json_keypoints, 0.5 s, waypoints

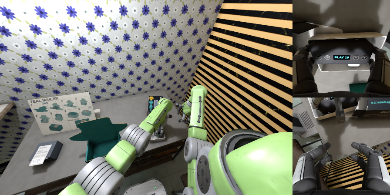R 439 -393 961, 5 13 -99, 94 -35 0, 52, tips 19 -34 147, 18 34 146, -18 34 146, -18 -34 146. L 485 -223 852, 3 14 -99, -98 20 0, 126, tips 18 82 141, 18 -81 142, -18 -80 142, -18 83 141. Base. Camera 112 -26 1577, 69 -20 -70, -28 -96 0
{"right": {"points": [432.5, -409.2, 1079.7, 405.0, -381.0, 960.8, 472.7, -405.9, 961.1], "thumb": [18.6, -34.3, 146.7], "index": [18.4, 33.8, 146.5], "middle": [-18.4, 33.9, 146.3], "ring": [-18.4, -33.8, 146.4]}, "left": {"points": [481.6, -239.4, 970.5, 413.4, -208.3, 851.6, 556.5, -237.8, 851.7], "thumb": [18.3, 81.6, 141.0], "index": [18.4, -81.3, 141.7], "middle": [-18.4, -80.2, 142.4], "ring": [-18.4, 83.0, 140.9]}, "base": [0.0, 0.0, 0.000]}

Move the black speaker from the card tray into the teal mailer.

{"right": {"points": [432.7, -409.3, 1079.7, 405.1, -381.1, 960.7, 472.9, -406.0, 961.0], "thumb": [18.6, -34.2, 146.7], "index": [18.4, 33.3, 146.3], "middle": [-18.4, 33.6, 146.4], "ring": [-18.4, -33.9, 146.5]}, "left": {"points": [483.4, -237.9, 1034.9, 415.2, -207.2, 916.0, 558.3, -236.6, 916.0], "thumb": [18.3, 63.1, 147.5], "index": [18.4, -48.8, 151.3], "middle": [-18.4, -49.4, 150.8], "ring": [-18.4, 48.7, 150.7]}, "base": [-0.1, 0.0, 0.000]}
